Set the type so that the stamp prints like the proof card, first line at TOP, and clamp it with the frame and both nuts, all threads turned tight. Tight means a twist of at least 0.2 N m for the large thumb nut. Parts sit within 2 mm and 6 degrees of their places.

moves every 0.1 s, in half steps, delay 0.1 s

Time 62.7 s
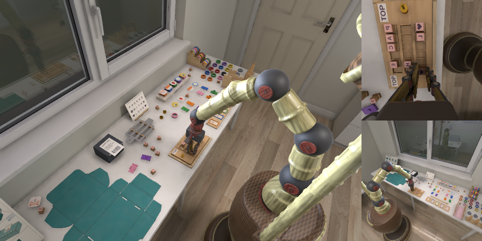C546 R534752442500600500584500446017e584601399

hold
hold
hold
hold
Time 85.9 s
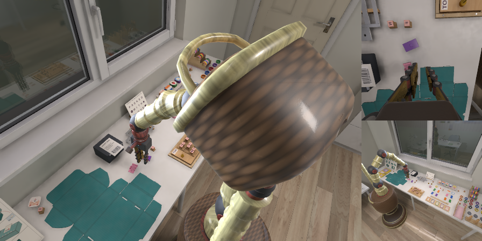C546 R467739415500600500584500446023e521595365

hold
hold
hold
R480498489500486500505
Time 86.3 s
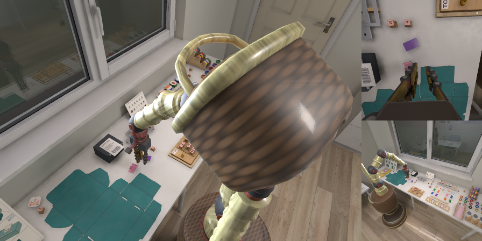C546 R466739415500600500584500446023e520595365

R454498475500470500500
R433500463500458500500
R423500456500452500500
R409500450499442501500
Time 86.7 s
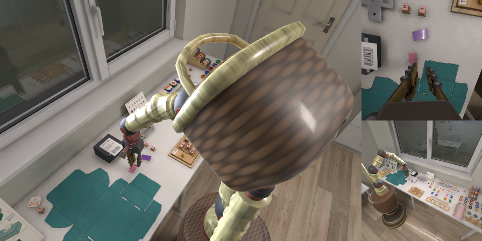C546 R456739410501600500594499466023e516596364

R395500445499434501500
R389502442499430501500
R387502441499430501500
R389502439499430501500
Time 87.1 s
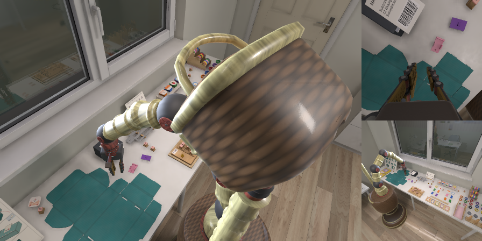C546 R431740397501600500598499518028e501603360

R387500441499430504500
R387500441497430503500
R389500442497430503500
R387500441499430501500
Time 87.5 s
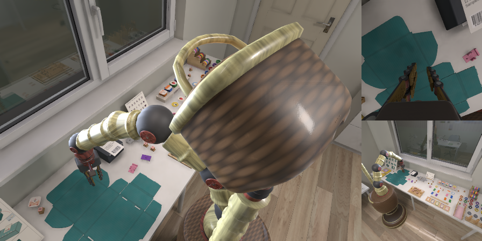C546 R410741386501600500581499558028e491608356

R389500439500430503500
R389500439500430503500
R389500442497430503500
R389502442497430503500
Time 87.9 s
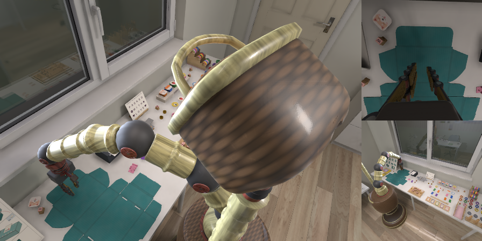C546 R387742374501600501543499590028e477619351

R389506442499430501500
R390514441500432503500
R397522445500436503500
R426528459499452504500
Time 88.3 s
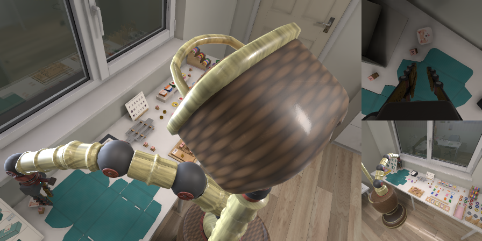C546 R363744362501600500495500600028e462636346

R457530478499472504500
R484518493500488503500
R499504499
hold
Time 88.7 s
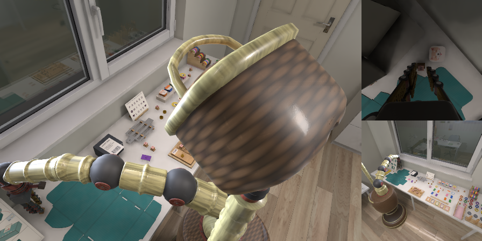C546 R354750357501600500476500597028e455650343

R504494501499500501500
R504496501
hold
hold
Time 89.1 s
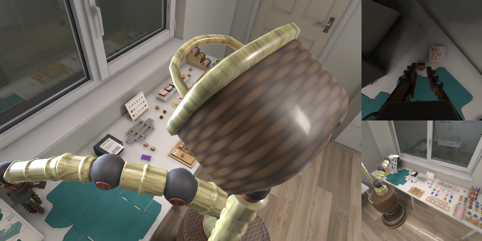C546 R354750357500600500476500597028e455650344

hold
R504494499
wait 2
R506496500
hold
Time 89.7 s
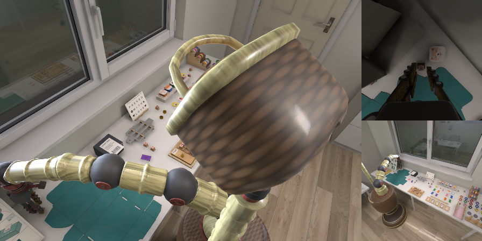C546 R355750357500600500476500597028e455650343

hold
R504506499500504500500
R506518497500508500500
R506524497500508500500
